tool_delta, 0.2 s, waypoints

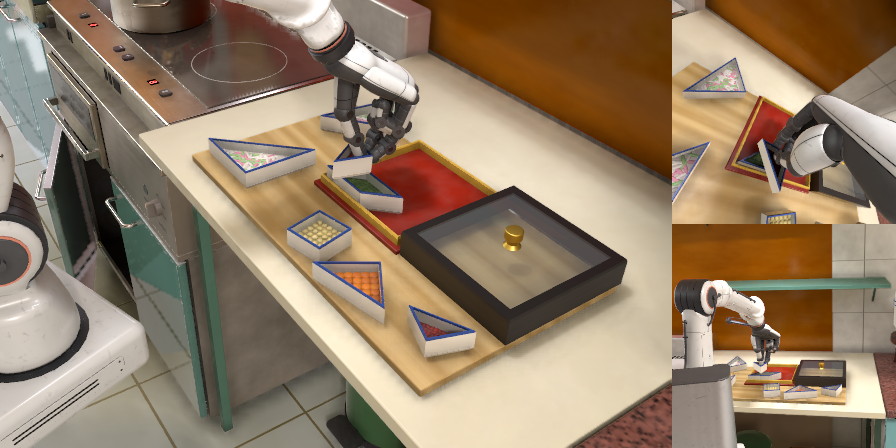R 51 600 1014, -6 100 -4, 91 7 41, 0, tips 21 56 176, 33 75 178, 9 76 177, -14 61 79, -31 60 72. Base. Camera 709, 0 59 81, 100 -1 0

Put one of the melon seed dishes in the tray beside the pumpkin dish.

R497509499500500482500t502520493i498489496m499491496r500500500l501500500 B500500500
